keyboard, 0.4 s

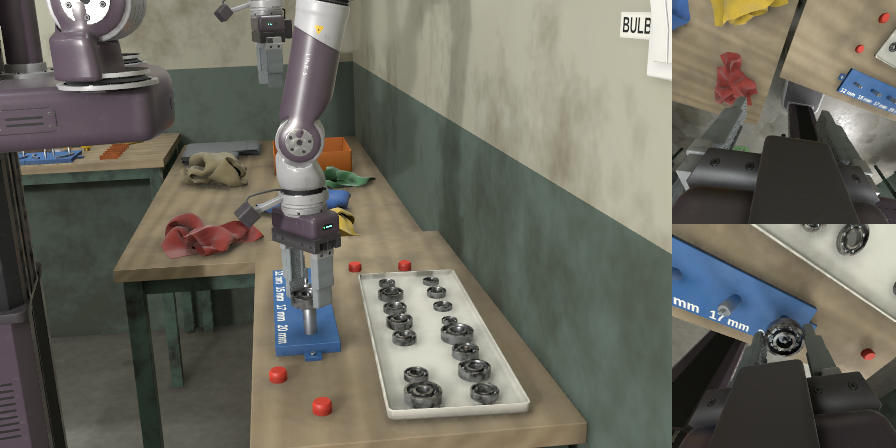R -54 395 1010, 0 100 0, 67 0 -75, 50. L -134 139 1511, 0 100 1, 27 0 -96, 94. Base. Camera 473, -1 28 96, 100 4 0

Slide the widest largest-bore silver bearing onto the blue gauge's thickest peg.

R> f1 z15 L> d1
